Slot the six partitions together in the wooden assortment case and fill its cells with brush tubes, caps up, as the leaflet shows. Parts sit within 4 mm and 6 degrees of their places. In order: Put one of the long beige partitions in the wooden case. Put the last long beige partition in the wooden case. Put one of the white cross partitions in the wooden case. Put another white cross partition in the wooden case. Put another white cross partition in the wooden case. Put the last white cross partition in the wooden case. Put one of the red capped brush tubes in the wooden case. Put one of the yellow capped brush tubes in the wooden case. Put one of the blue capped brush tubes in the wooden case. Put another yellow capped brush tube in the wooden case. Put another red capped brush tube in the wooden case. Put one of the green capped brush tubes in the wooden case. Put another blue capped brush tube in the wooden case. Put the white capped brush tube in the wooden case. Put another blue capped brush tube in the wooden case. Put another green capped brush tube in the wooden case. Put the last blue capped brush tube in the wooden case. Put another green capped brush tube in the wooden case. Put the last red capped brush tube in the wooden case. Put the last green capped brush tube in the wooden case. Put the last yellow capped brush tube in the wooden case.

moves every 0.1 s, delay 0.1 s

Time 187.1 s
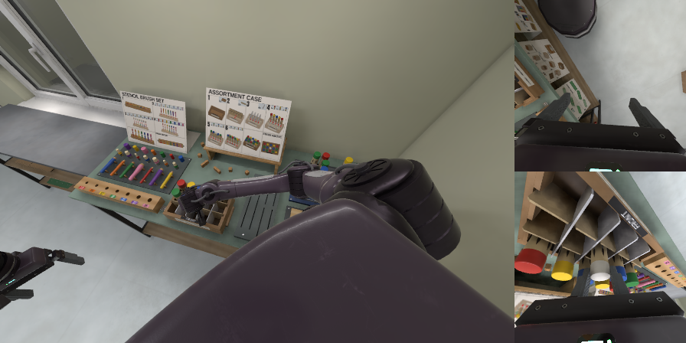C554 R433678340472583549413500450035e536609318 L362645260500600500425500434110e381548194 E459554

hold
hold
hold
R502501499500500500510
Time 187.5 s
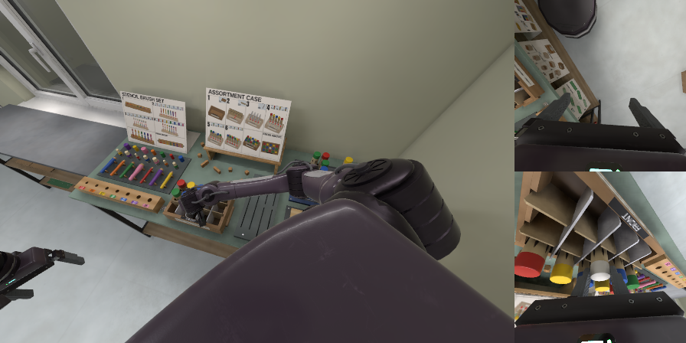C554 R433679341472583549413500450035e535609318 L362645260500600500425500434110e381548194 E459554

R502501499500500500507
hold
hold
hold
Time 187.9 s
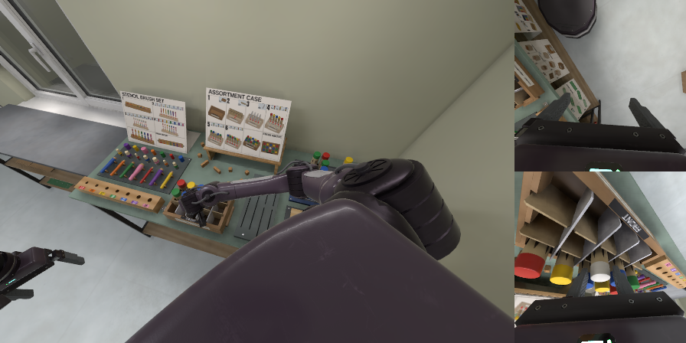C554 R433679340472583549413500450042e535608318 L362645260500600500425500434110e381548194 E459554

hold
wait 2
R502490500
R502480500
R502467501
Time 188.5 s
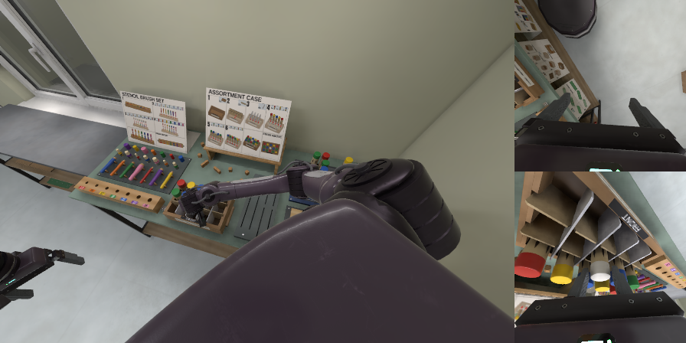C554 R433676340472583549413500450042e537609318 L362645260500600500425500434110e381548194 E459554

R504457501e504503496
R511451503e508507491
R519451506e512512484
R531458510e516515478
